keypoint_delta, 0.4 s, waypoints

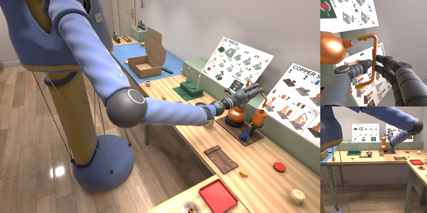R 531 480 820, 89 -15 43, 1 -93 -36, 4, tips 0 -14 176, 15 13 178, -15 13 178. Base. Camera 765, 3 59 81, 100 -4 0

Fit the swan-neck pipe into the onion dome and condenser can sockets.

R501502499500497498500505501t500516493i500487495m500488495
